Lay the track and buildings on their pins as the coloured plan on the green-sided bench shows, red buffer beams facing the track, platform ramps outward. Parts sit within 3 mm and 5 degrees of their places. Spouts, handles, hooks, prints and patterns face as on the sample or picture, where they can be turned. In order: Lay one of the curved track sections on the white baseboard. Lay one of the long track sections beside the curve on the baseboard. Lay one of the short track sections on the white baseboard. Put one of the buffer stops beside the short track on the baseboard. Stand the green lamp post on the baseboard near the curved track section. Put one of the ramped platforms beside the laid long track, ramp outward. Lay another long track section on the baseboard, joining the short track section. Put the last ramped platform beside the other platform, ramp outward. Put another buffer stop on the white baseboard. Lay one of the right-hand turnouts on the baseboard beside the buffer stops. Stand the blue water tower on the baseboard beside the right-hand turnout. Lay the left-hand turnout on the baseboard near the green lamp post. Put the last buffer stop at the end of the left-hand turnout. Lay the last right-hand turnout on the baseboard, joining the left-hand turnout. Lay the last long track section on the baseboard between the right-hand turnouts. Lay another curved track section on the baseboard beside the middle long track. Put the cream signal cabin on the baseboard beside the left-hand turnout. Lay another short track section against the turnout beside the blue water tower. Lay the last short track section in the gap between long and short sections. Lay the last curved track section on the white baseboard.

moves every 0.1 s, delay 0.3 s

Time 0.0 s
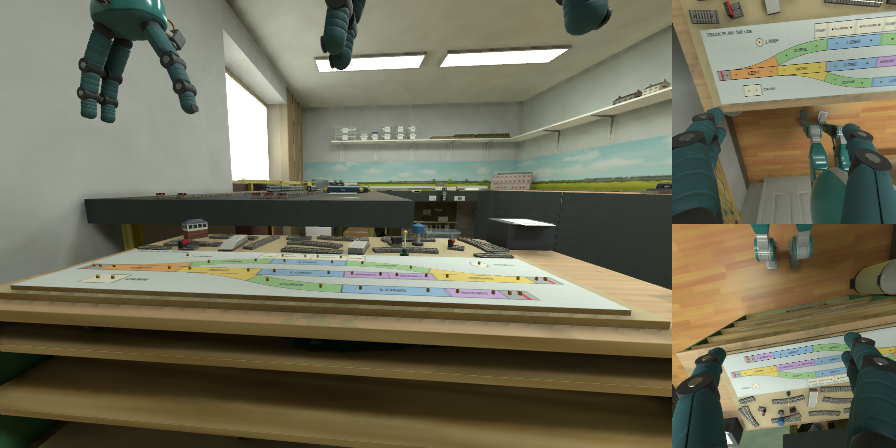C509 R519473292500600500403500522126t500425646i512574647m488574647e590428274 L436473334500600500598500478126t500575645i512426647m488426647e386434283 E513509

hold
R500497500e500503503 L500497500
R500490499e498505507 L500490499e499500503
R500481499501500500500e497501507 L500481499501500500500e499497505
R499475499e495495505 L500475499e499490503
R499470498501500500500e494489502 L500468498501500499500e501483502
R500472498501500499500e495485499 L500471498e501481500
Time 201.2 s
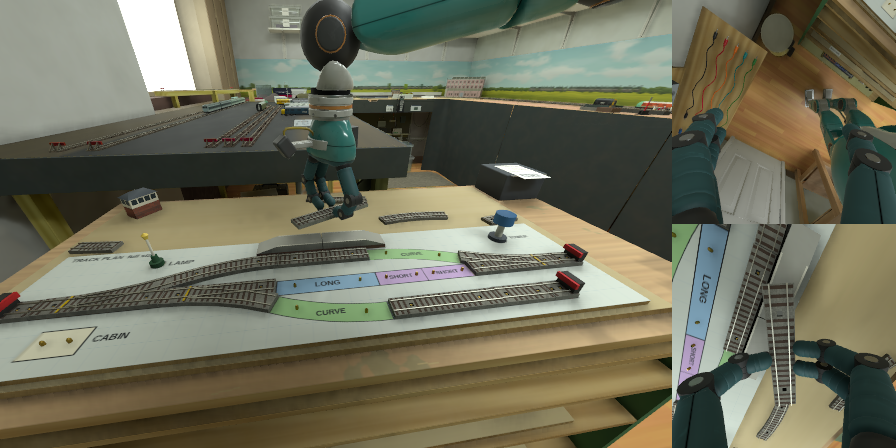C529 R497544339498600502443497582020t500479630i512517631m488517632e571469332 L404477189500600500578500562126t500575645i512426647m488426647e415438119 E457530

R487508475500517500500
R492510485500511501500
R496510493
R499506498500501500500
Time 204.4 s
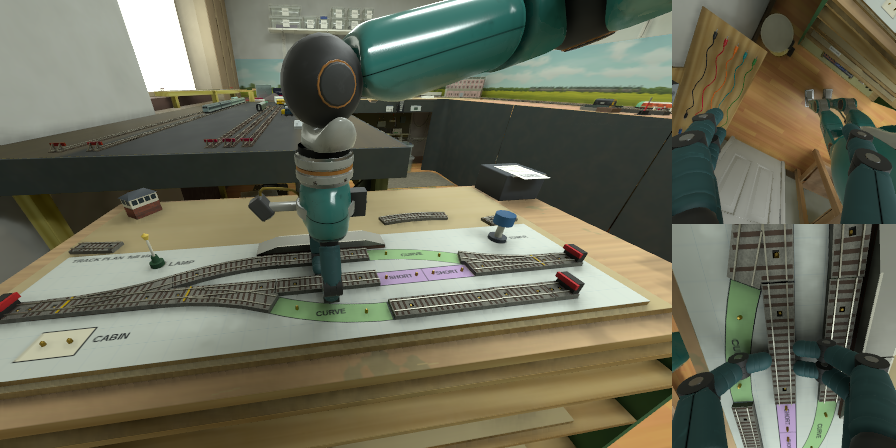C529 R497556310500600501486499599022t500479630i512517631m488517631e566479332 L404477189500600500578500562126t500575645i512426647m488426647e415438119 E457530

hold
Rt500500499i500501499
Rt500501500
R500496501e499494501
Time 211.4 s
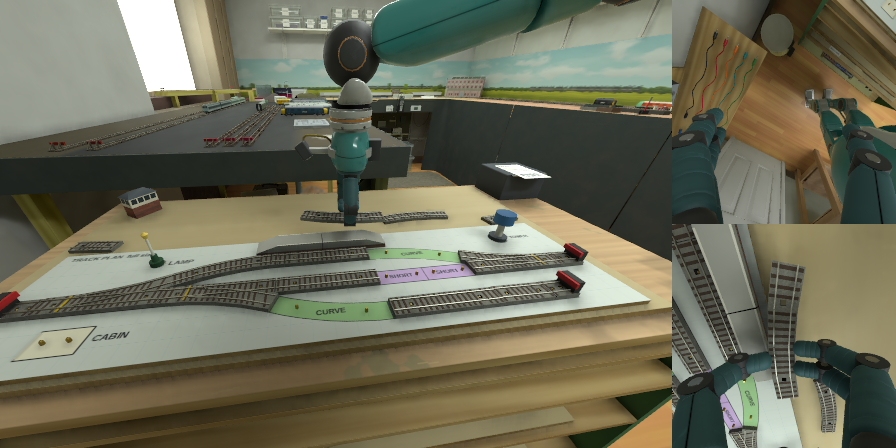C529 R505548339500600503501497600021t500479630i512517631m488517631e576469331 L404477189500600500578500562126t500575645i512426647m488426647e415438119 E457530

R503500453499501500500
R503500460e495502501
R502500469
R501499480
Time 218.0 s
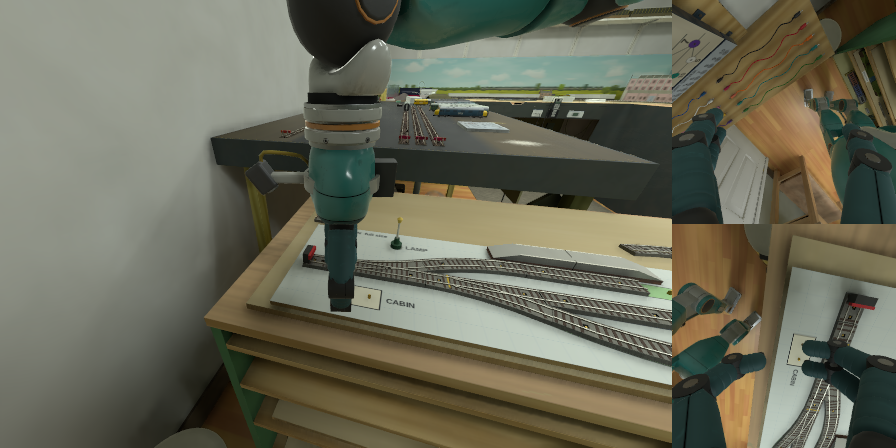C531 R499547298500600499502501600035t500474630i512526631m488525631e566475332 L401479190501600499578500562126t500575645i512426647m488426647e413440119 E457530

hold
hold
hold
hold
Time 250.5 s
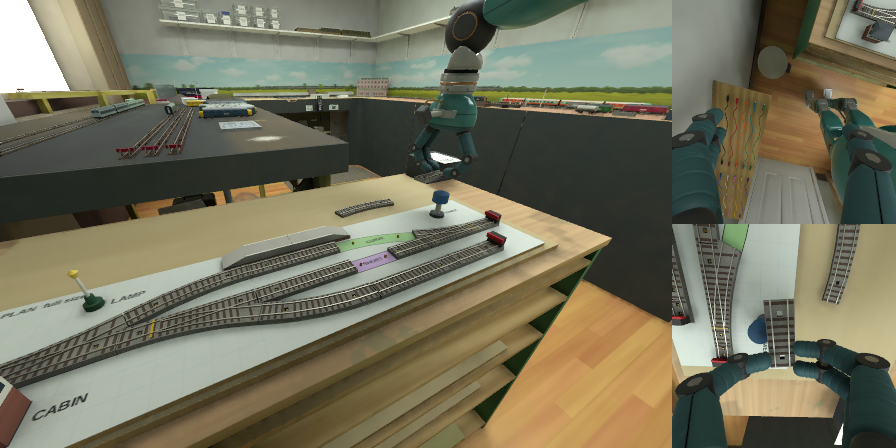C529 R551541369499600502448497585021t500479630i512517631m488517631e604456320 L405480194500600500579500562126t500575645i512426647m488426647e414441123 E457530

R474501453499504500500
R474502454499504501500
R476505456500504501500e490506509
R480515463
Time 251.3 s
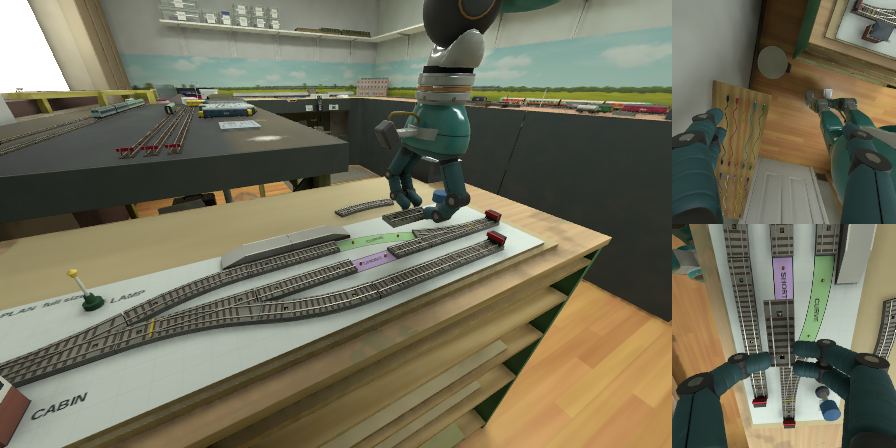C530 R529542328499600503456497590020t500479630i512517631m488516631e599455322 L404478191500600499578500562126t500575645i512426647m488426647e415439121 E457530

R500504500
hold
hold
hold
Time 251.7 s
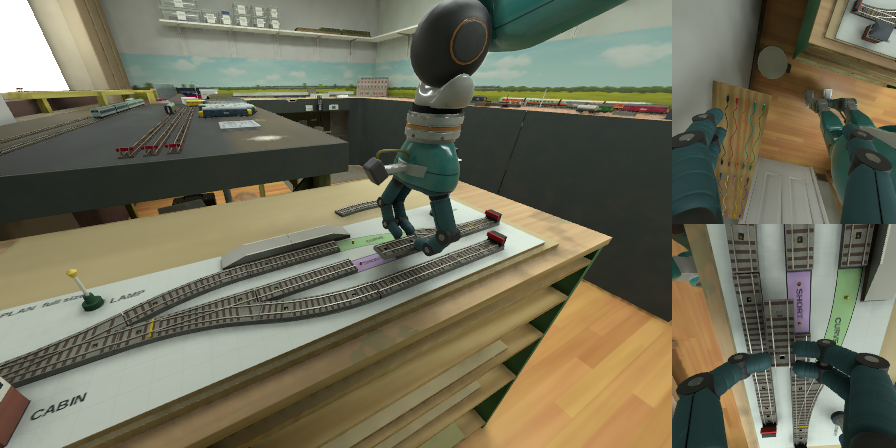C530 R527550323499600502457498590020t500479630i512517631m488516631e596461324 L404478191500600500578500562126t500575645i512426647m488426647e415439120 E457530

hold
hold
R501499500
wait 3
R495501502
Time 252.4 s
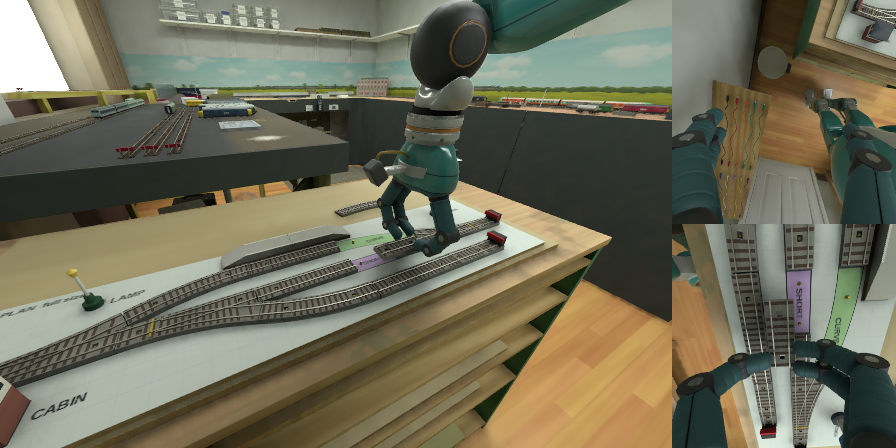C530 R527550324499600502457498590020t500479630i512517631m488516631e596461324 L404478191500600500578500562126t500575645i512426647m488426647e415439121 E457530

R490502503
R484504505
R480505506
R484507504
R492509502
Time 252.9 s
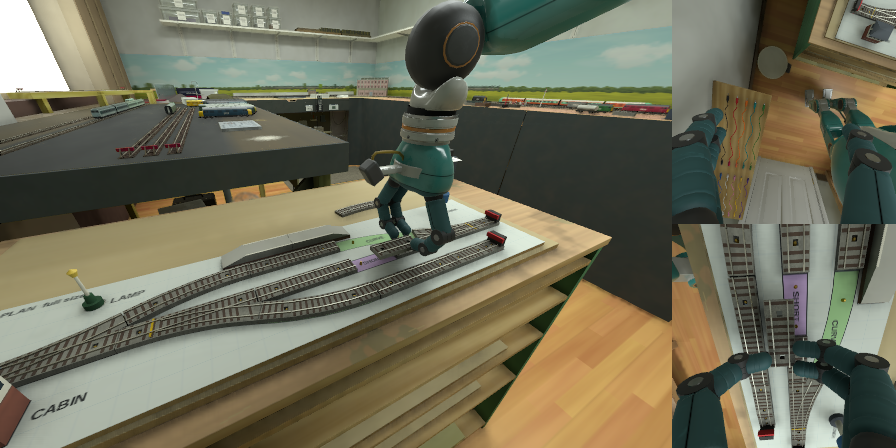C530 R525551324499600502457498590020t500479630i512517631m488516631e595462325 L404478191500600500578500562126t500575645i512426647m488426647e415439121 E457530

R498509500
R500508500
R500507500
R500507500
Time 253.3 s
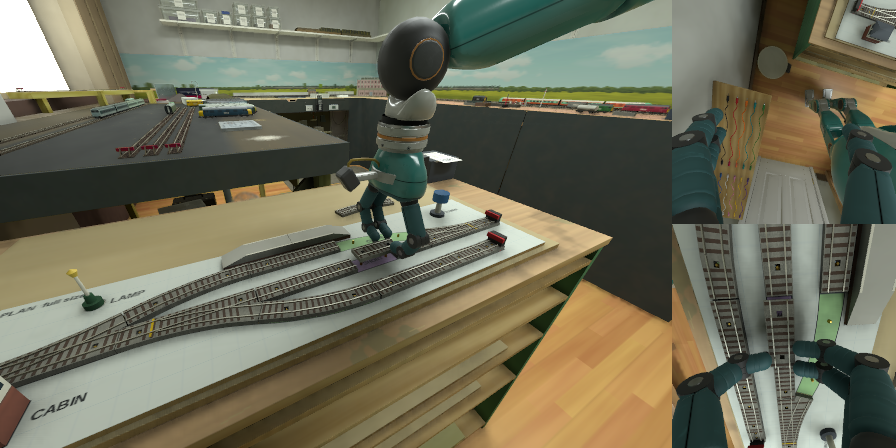C529 R520555328499600502458498591020t500479630i512517631m488516631e591469329 L405480194500600500579500562126t500575645i512426647m488426647e414441123 E457530

R500505500
R500504500t500511494m500492497
hold
hold
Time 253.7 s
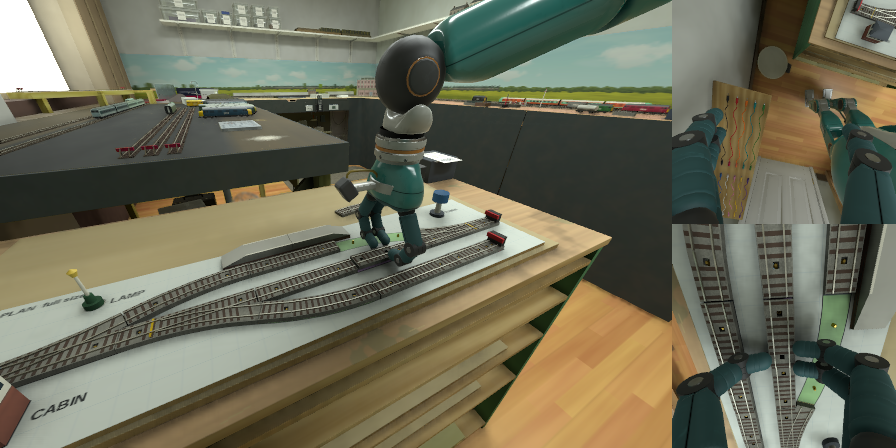C530 R519557326499600502457498590020t500479630i512517631m488516631e589469328 L404478191500600500578500562126t500575645i512426647m488426647e415439121 E457530

hold
Rt500506497i500496498m500496499
Rt500501500i500499500m500499500
Rt500498500i500502500m500501500
Rt500497500i500503500m500503500
Rt500495500i500505500m500505500
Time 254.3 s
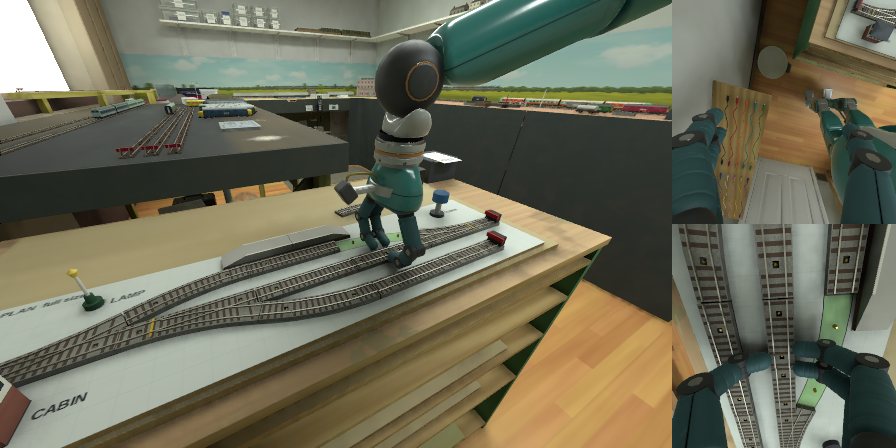C529 R520559328499600502458497591020t500479630i512516631m488516631e590471330 L404480194500600500579500562126t500575645i512426647m488426647e414441123 E457530

Rt500494500i500508500m500510501
R500501500500499500500t500496499m500511501
Rt500499499m500508501
Rm500502500
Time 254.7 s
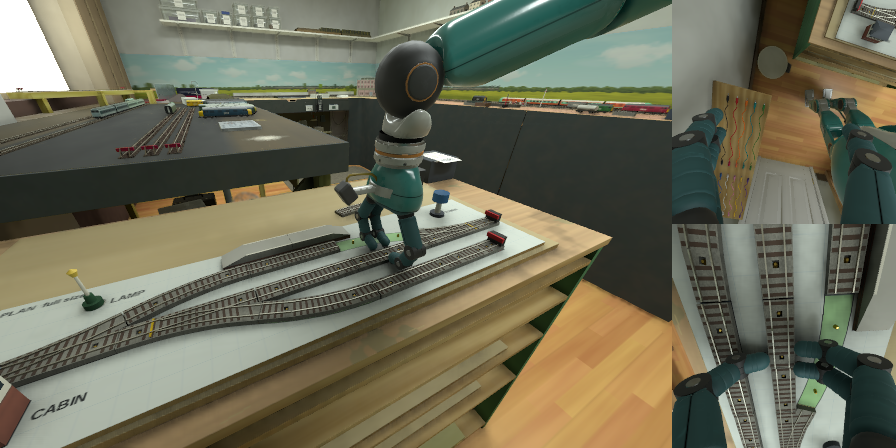C529 R520559328499600502458498591025t500476630i512519631m488517629e590472330 L405480194500600500579500562126t500575645i512426647m488426647e414441123 E457530

hold
R500497501
R500492501
R500486506
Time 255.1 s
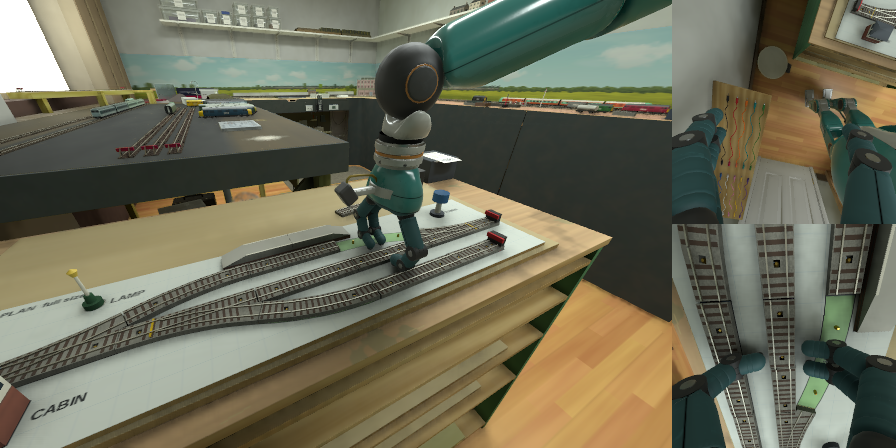C530 R519558326499600502456498590036t500473629i512525631m488527631e589470328 L404478191500600500578500562126t500575645i512426647m488426647e415439121 E457530

R499483514
R499486525
R498493537
R498499545500499499500e491500503
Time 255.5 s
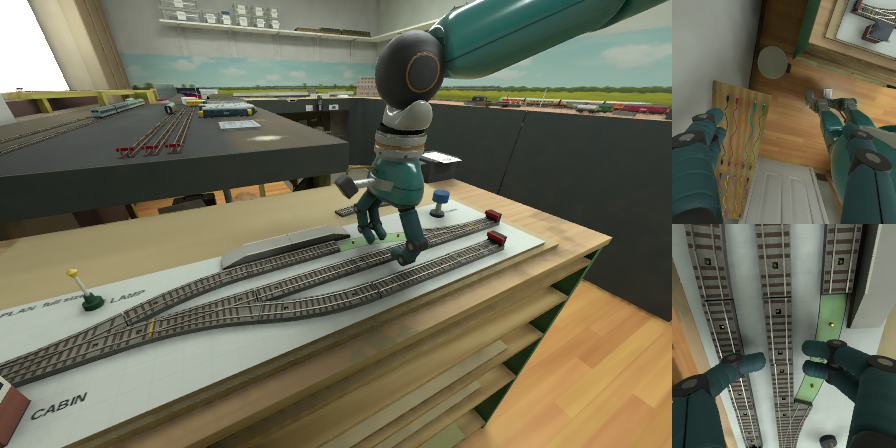C530 R519555326499600502456498590035t500473629i512525631m488526631e589468328 L404478191500600500578500562126t500575645i512426647m488426647e415439121 E457530

R497501549
R497500552
R498502551500499500500
R497499549
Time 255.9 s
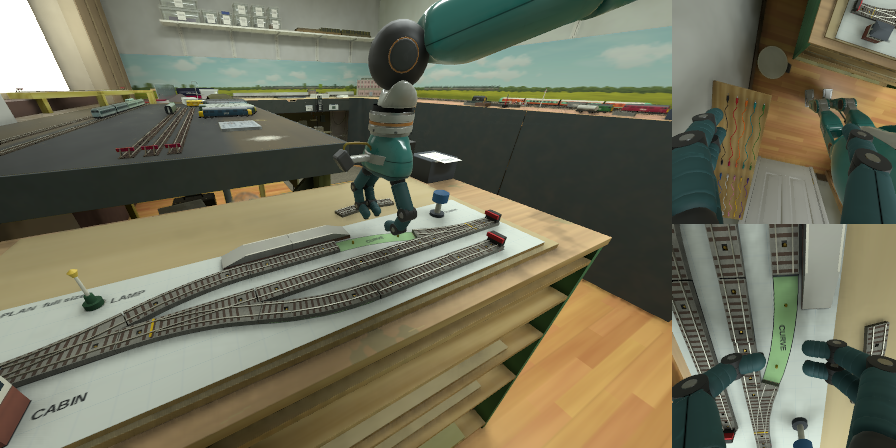C530 R518551342499600502456498590035t500473629i512525631m488526631e588467329 L404478191500600500578500562126t500575645i512426647m488426647e415439121 E457530

R498500543501499500500
R499500533
R499500521
R499500511
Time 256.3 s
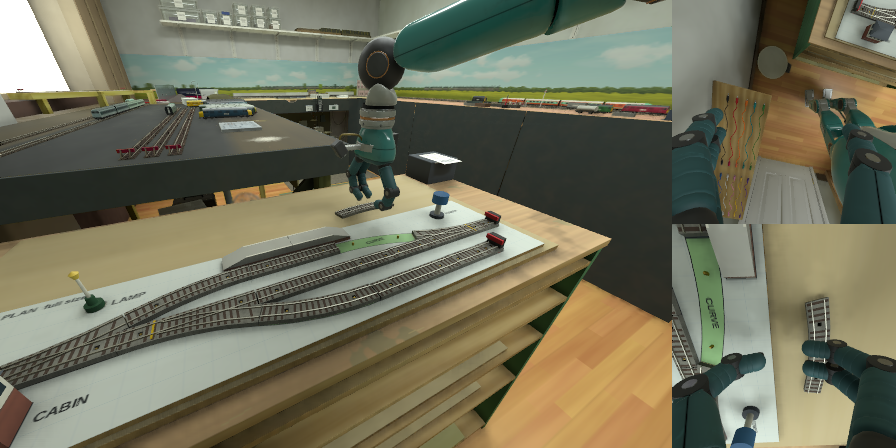C530 R517551363499600501455498589035t500473629i512525631m488526631e581471331 L404479191500600500578500562126t500575645i512426647m488426647e415439120 E457530

hold
hold
hold
R500503501
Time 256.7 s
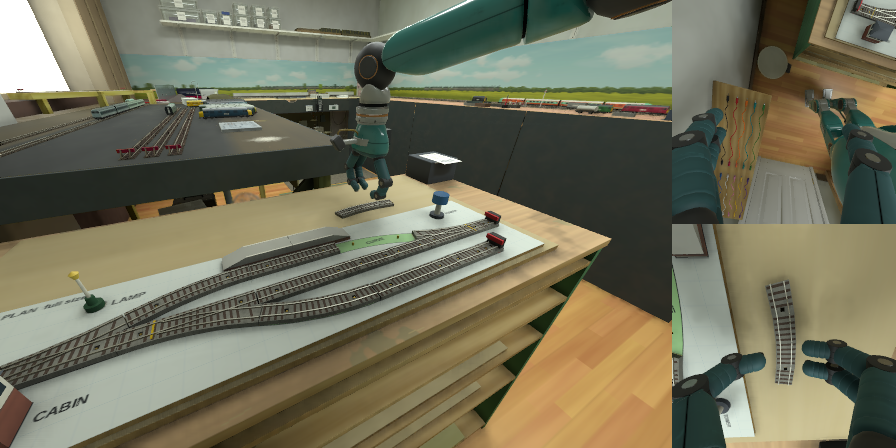C529 R517553375499600502455498589035t500473629i512525631m488526631e578475333 L405480194500600500579500562126t500575645i512426647m488426647e415441123 E457530

R499507501
R498511501
R498514501
R499514500
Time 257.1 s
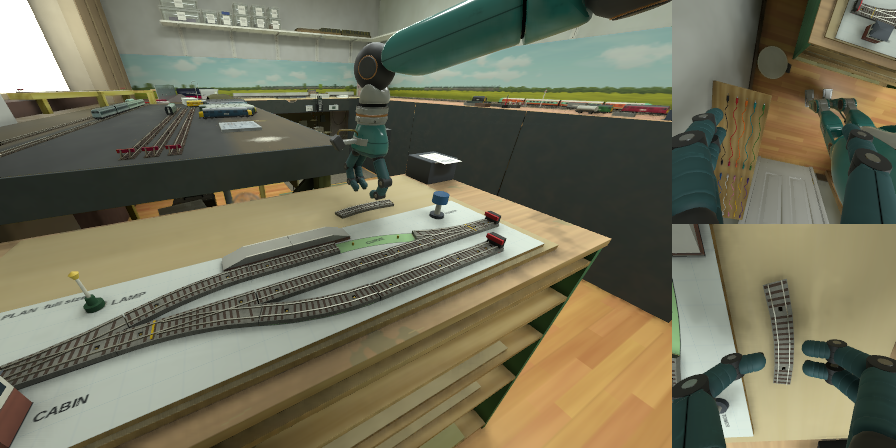C530 R516552374499600502454498589035t500473629i512525631m488526631e576473332 L404479191500600500578500562126t500575645i512426647m488426647e415439120 E457530

R500512500
R500509500
R500507500
hold
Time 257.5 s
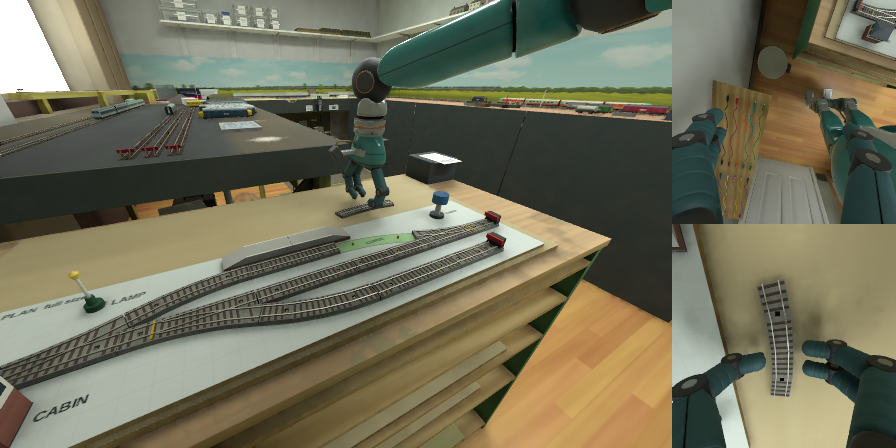C529 R517559376499600502455498589035t500473629i512525631m488526631e576478334 L405480194500600500579500562126t500575645i512426647m488426647e415441123 E457530

R500501500
hold
hold
Rt500506500i500495500m500495500
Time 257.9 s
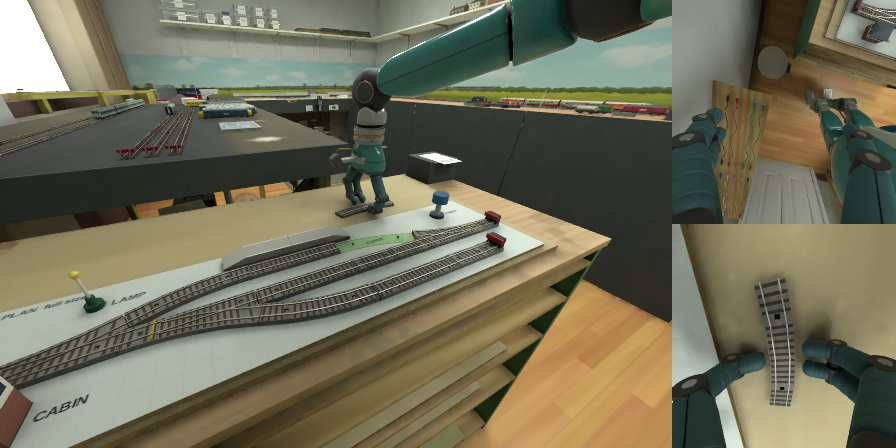C530 R515560374499600502454498589035t500473629i512525631m488526631e574478332 L404479191500600500578500562126t500575645i512426647m488426647e415439120 E457530

hold
Ri500495500m500495500
Ri500495500m500495500
Rt500502500i500495500m500495500
Ri500495500m500495500
Rt500498500i500499500m500495500
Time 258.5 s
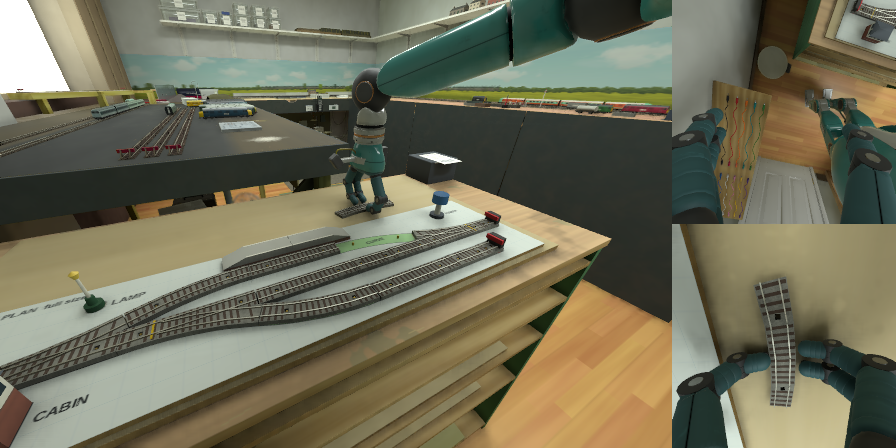C530 R515560374499600502454498589026t500479629i512521631m488522631e574478332 L404479191500600500578500562126t500575645i512426647m488426647e415439120 E457530

R500500500t500500499i500499499m500499499
Rt500503498i500498499m500499499
Ri500498499
R500496500t500504499i500497499m500498500
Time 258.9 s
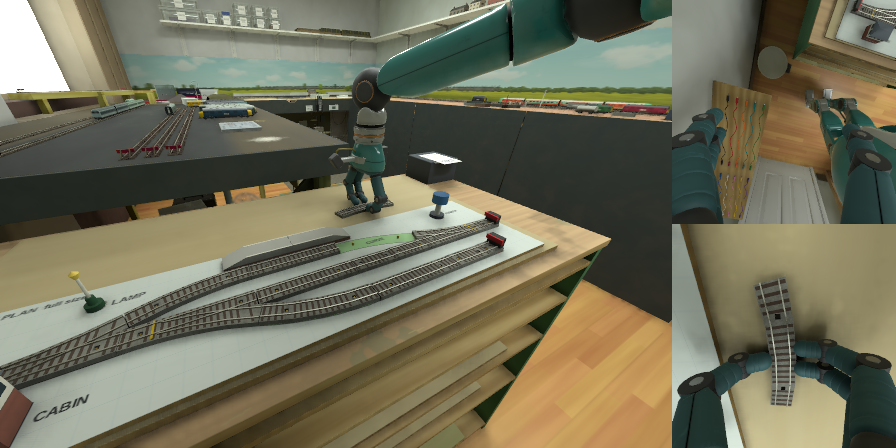C529 R517562376499600502455498589021t500479630i512518631m488518631e575480334 L405480194500600500579500562126t500575645i512426647m488426647e415441123 E457530

R500490500m500498499
R501481497500501500500t500504499i500496499m500497499e506486500
R503472489500503500500t500505498i500495498m500496498
R507471479500506500500
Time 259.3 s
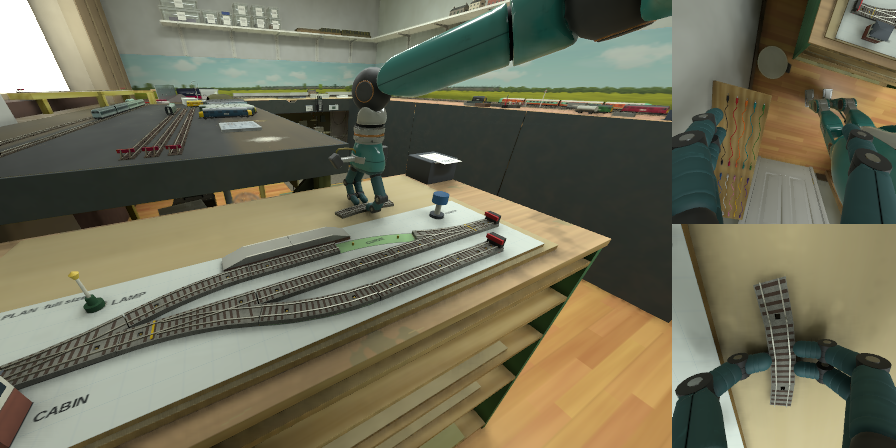C530 R515560374499600502454498589021t500479629i512517630m488517630e574478332 L404479191500600500578500562126t500575645i512426647m488426647e415439120 E457530

R510480467500509500500t500506497i500494498m500495498
R512491461500510500500
R513497461500511500500t500508496m500494498
R511499468500509500500i500493497
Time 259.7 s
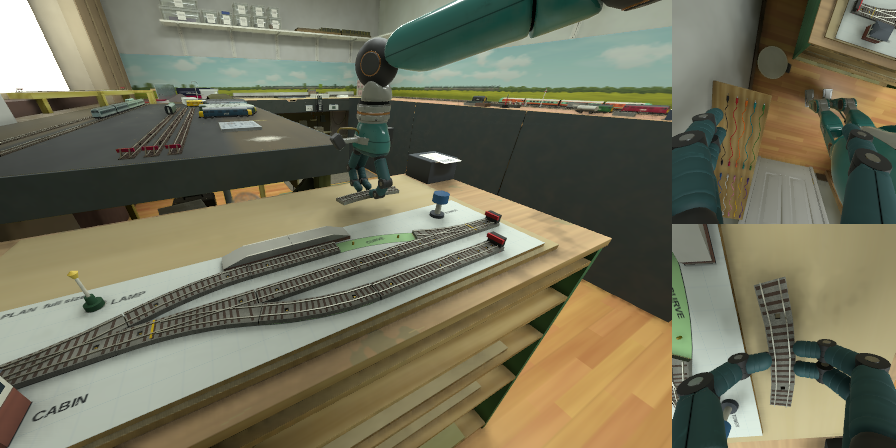C529 R518551371499600503459497591021t500479630i512517631m488517631e581472333 L405480194500600500579500562126t500575645i512426647m488426647e415441123 E457530

R508500478499506500500
R504500488499503500500t500509495i500492496m500493496
R501500495
hold
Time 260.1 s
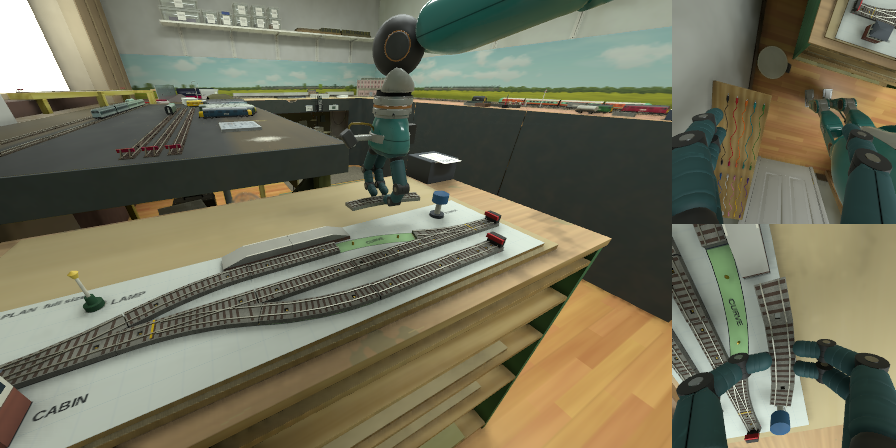C530 R522547354500600503472497596020t500479630i512517631m488517631e589465328 L404478191500600500578500562126t500575645i512426647m488426647e415439120 E457530

hold
R498502496
R496504491
R492507484499500501500
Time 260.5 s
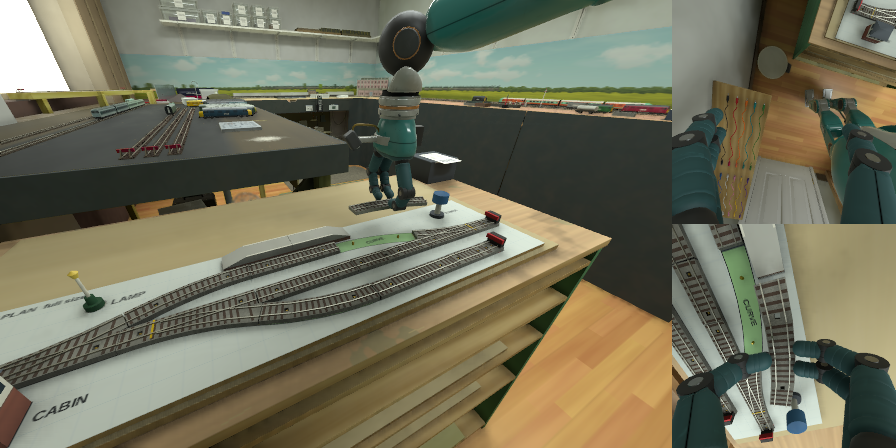C530 R523547351500600503475497597020t500479630i512517631m488517631e591464327 L404478191500600500578500562126t500575645i512426647m488426647e415439120 E457530

R488509479
R487510478
R489511481
R493511487499500500500
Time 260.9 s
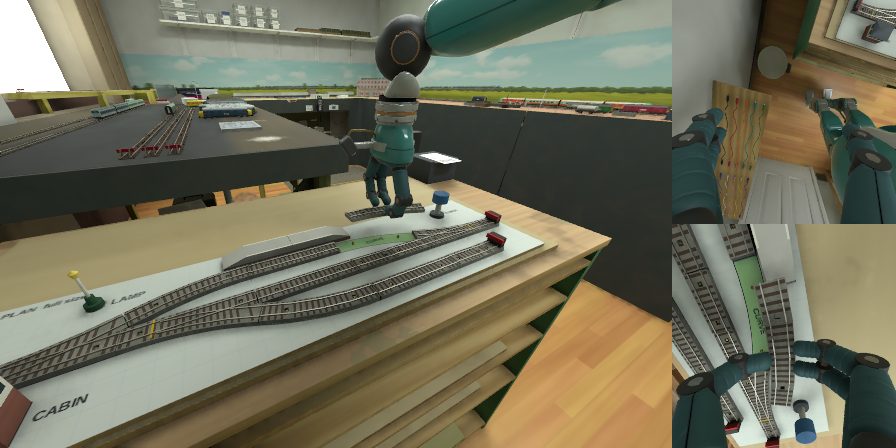C530 R521549346499600502475498597020t500479630i512517631m488517631e590465328 L404478191500600500578500562126t500575645i512426647m488426647e415439120 E457530

R497511494e495503502
R499509499
R499508500
R500507499
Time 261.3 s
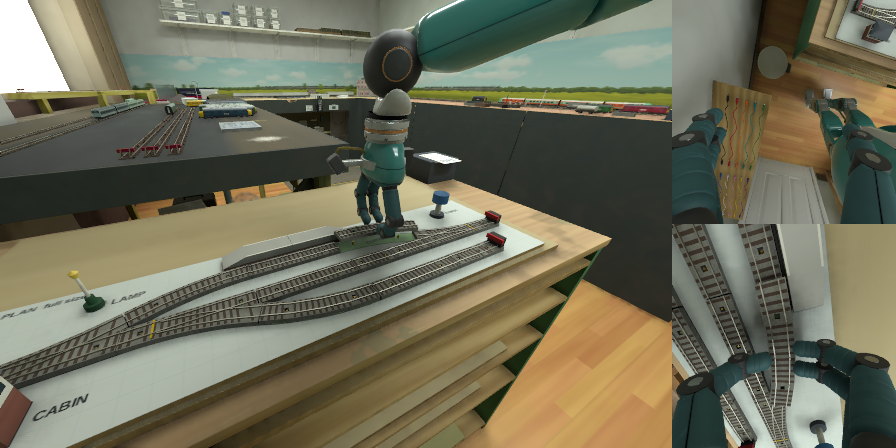C529 R518555340499600501475499597020t500479630i512517631m488517631e589470330 L405480194500600500579500562126t500575645i512426647m488426647e415441123 E457530

R501506500
R501505500
R500504500
hold
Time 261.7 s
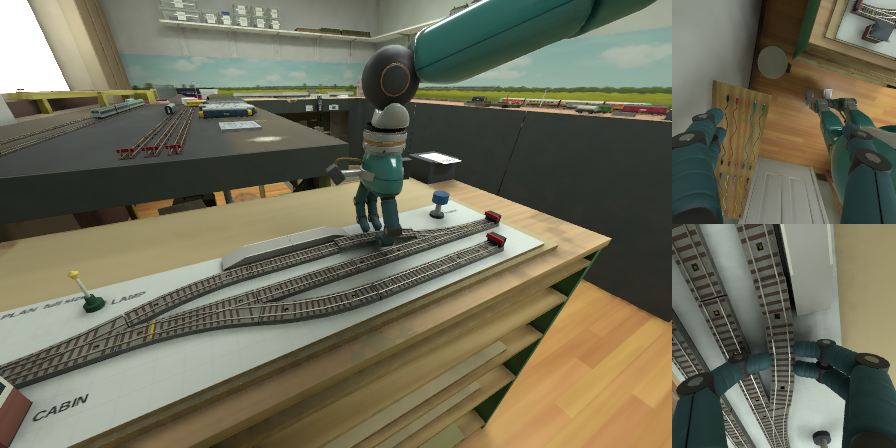C529 R518559340499600501476499597020t500479630i512517631m488517631e587472330 L405480194500600500579500562126t500575645i512426647m488426647e415441123 E457530

hold
Rt500507497i500494497m500495498
Rt500502499i500498499m500498499
Rt500499500i500501500m500501500
Rt500497500i500502500m500502500
R500501500t500496500i500504500m500504500
Rt500495500i500505500m500505500
Rt500493500i500507500m500507500
Rt500494500
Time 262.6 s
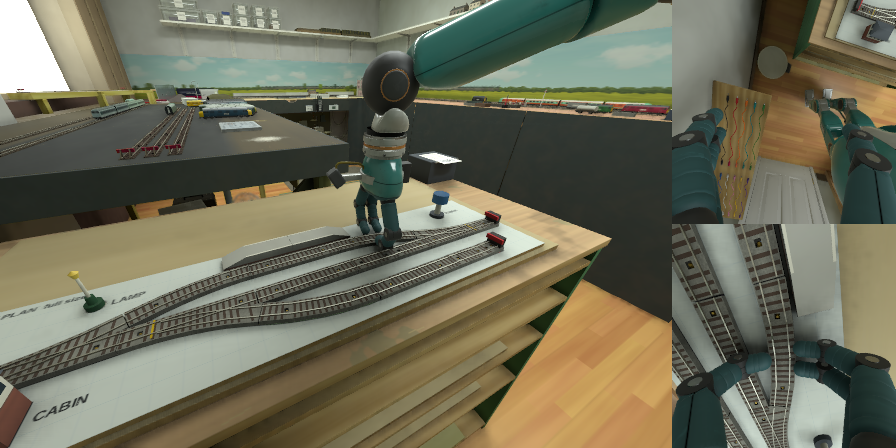C529 R518560340499600501476499597022t500479630i512517631m488517631e587472331 L405480194500600500579500562126t500575645i512426647m488426647e414441123 E457530

Rt500496501
Rt500498501
hold
hold
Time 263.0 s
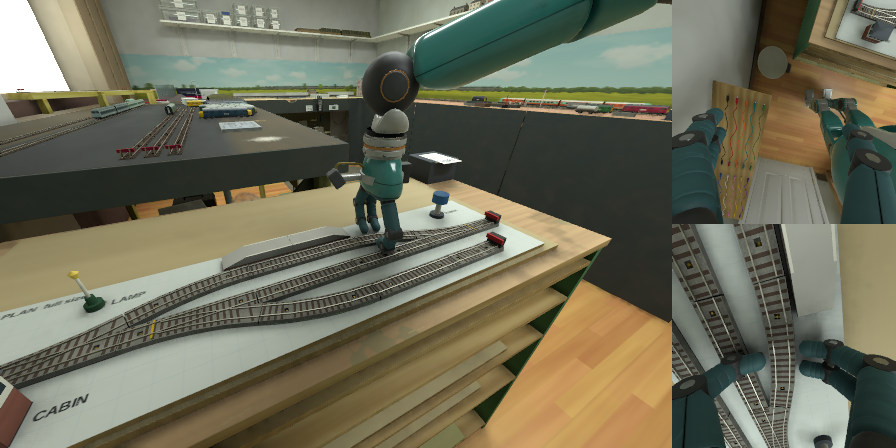C530 R517558338499600501475499597034t500472629i512524631m488524631e586471329 L404479191500600500578500562126t500575645i512426647m488426647e415439120 E457530

R500500500t500499500
R500496500t500500499
R500489500t500501500
R500477500t500502500
R499468500
R496465498
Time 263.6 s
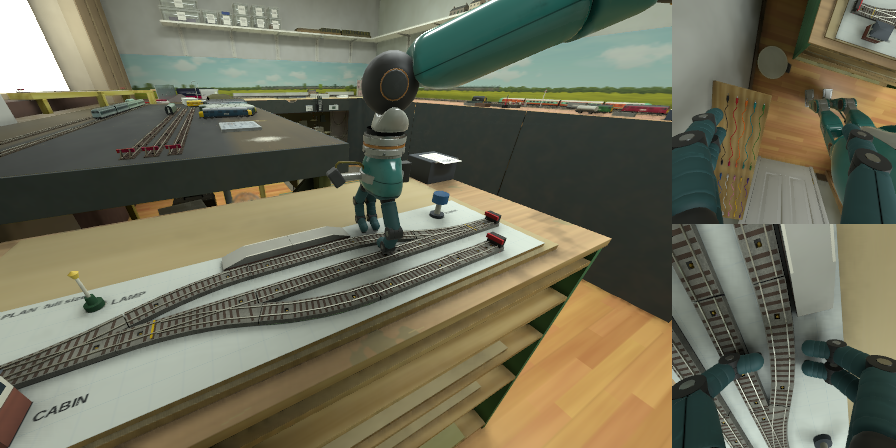C530 R517558338499600501475499597037t500471629i512525631m488525631e586470329 L404479191500600500578500562126t500575645i512426647m488426647e415439120 E457530

R493464496
R487463490
R481463485500501500500
R478464482
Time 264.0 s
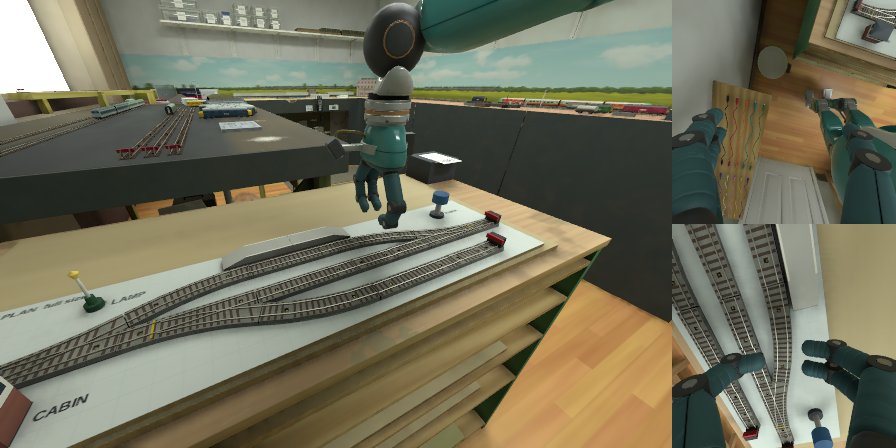C530 R516546338499600501475499597035t500473629i512525631m488525631e588465329 L404478191500600500578500562126t500575645i512426647m488426647e415439120 E457530

R479464484
R486465489
R492466495e494485500
R497475498e498488499
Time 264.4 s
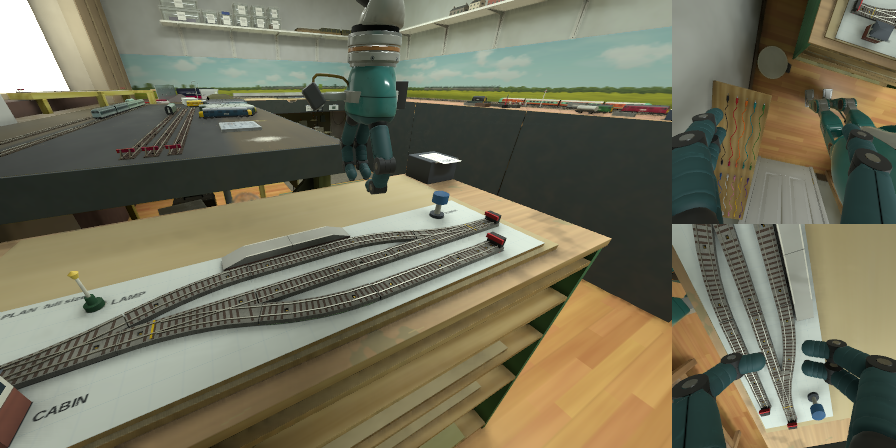C530 R509530332499600501476498597035t500473629i512525631m488525631e584461330 L404479191500600500578500562126t500575645i512426647m488426647e415439120 E457530

R499484499
R500494500
hold
hold
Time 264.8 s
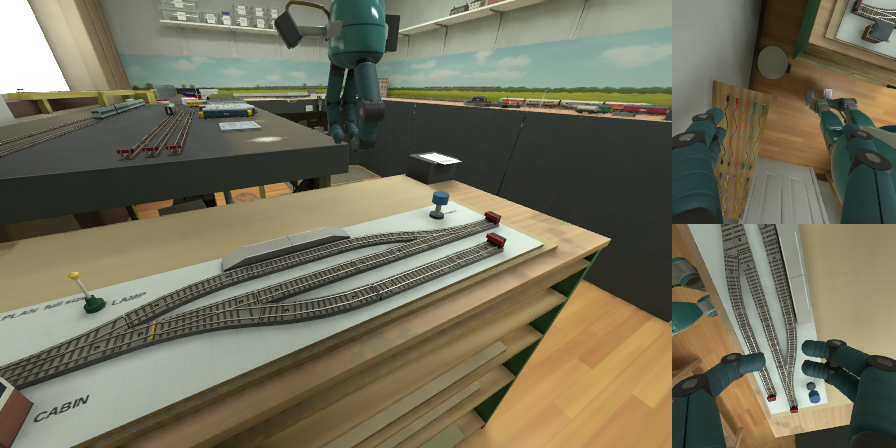C529 R506518331499600502476498597035t500473629i512525631m488525631e582458331 L405480193500600500579500562126t500575645i512426647m488426647e415441123 E457530

hold
hold
R500500500
hold
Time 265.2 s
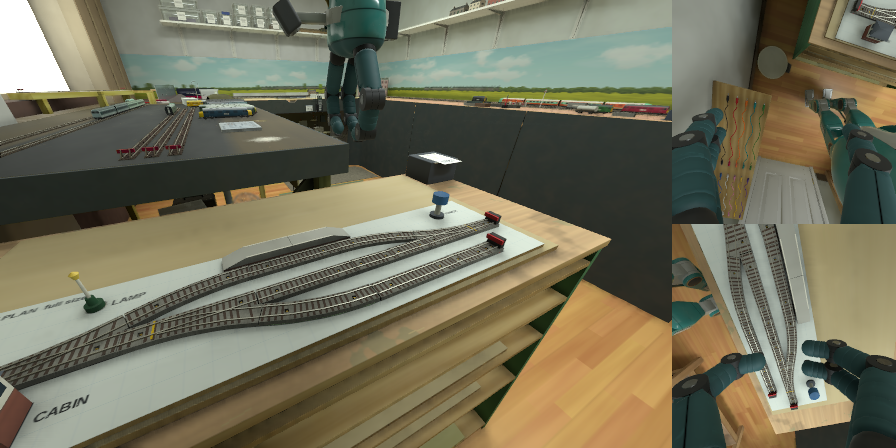C529 R507516331499600501476499597035t500473629i512525631m488525631e582458331 L405481194500600500579500562126t500575645i512426647m488426647e415441123 E457530

hold
hold
hold
hold
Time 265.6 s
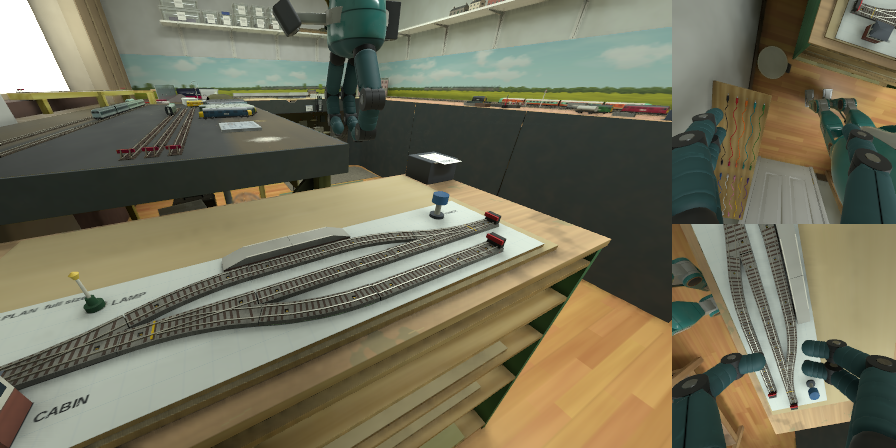C530 R505514329499600501475499597035t500473629i512525631m488525631e581456330 L404479191500600500578500562126t500575645i512426647m488426647e415439120 E457530

hold
hold
hold
hold
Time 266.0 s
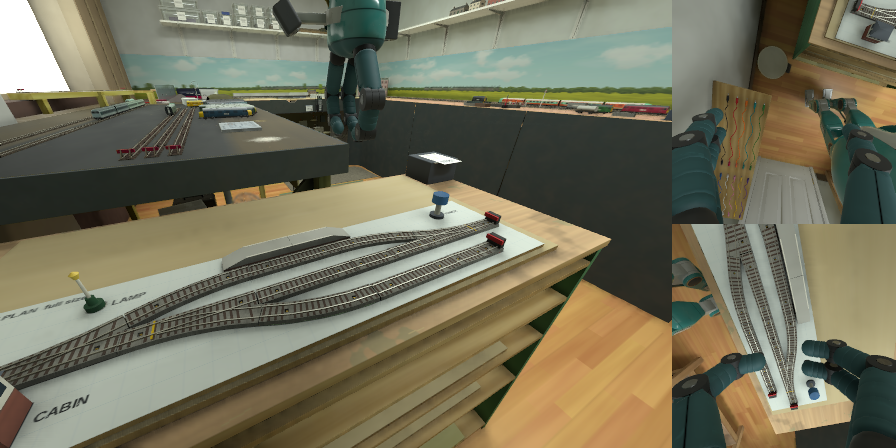C530 R505514329499600501475499597035t500473629i512525631m488525631e581456330 L404479191500600500578500562126t500575645i512426647m488426647e415439120 E457530

done
